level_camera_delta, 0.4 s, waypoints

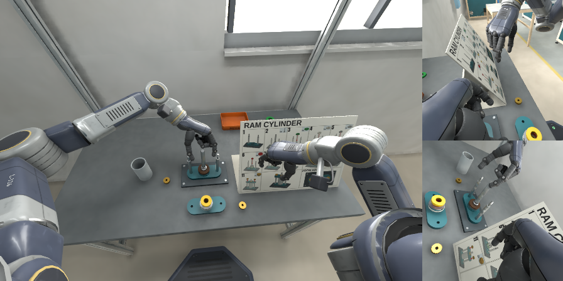R 194 455 255, 0 100 0, -77 0 64, 37, tips 15 11 124, 15 83 126, 6 43 74, -10 40 66, -21 39 60. L -27 446 309, 12 84 -53, -98 0 -22, 38, tips 15 -10 125, 14 -83 126, 6 -44 74, -10 -40 66, -21 -39 60. Base. Head -5 50. Camera 647, 0 77 64, 100 0 0

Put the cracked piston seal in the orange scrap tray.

R501500499500500500501t500500500m500500500r500500500l500500500 L498551538499526501501t500500500i500500500m500500500r500500500l500500500 B500500500
